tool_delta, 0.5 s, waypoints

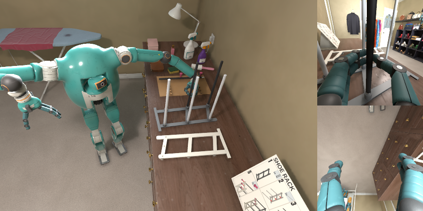R -536 755 597, 17 98 -3, 89 -14 44, 126, tips 0 -75 146, 12 74 147, -12 74 147. L 271 950 1032, -30 -3 -95, -95 1 30, 7, tips 0 12 144, 12 -13 147, -12 -13 146. Base. Camera 1105, 3 72 69, 100 -4 0

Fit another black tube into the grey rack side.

R499501500500499500500i500500500m500500500 L498498500500499499493t500464475i500533482m500531483 B500500500
